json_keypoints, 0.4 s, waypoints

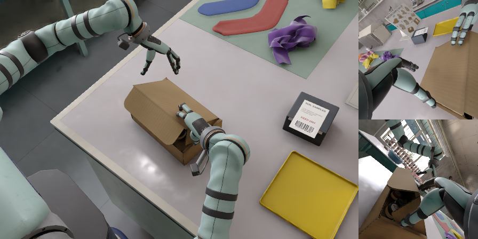R 491 -86 135, 14 51 -85, 22 82 53, 81, tips 13 -10 103, 18 80 106, 4 90 105. L 562 93 168, -24 -15 -96, -79 61 10, 81, tips 13 10 103, 18 -87 105, 4 -90 105. Base. Camera 140 -480 924, 37 44 -82, 71 -70 -6
{"right": {"points": [474.9, -147.4, 237.3, 480.4, -127.9, 108.8, 502.1, -45.1, 161.7], "thumb": [13.2, -10.1, 102.8], "index": [18.2, 79.6, 106.3], "middle": [3.7, 89.7, 105.0]}, "left": {"points": [590.7, 110.2, 283.2, 522.3, 123.3, 173.3, 601.3, 62.0, 162.9], "thumb": [13.3, 10.3, 102.8], "index": [18.0, -87.4, 104.9], "middle": [3.8, -89.9, 105.2]}, "base": [0.0, 0.0, 0.000]}

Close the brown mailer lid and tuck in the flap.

{"right": {"points": [471.4, -145.7, 235.5, 476.4, -128.3, 106.9, 499.3, -45.8, 157.4], "thumb": [13.3, -9.8, 103.6], "index": [17.2, 73.8, 107.1], "middle": [3.7, 89.5, 105.0]}, "left": {"points": [624.2, 99.0, 257.7, 534.3, 97.1, 163.6, 620.9, 54.1, 135.6], "thumb": [13.7, 10.2, 102.7], "index": [17.0, -89.2, 104.2], "middle": [3.6, -90.0, 105.1]}, "base": [0.1, -0.1, -0.001]}
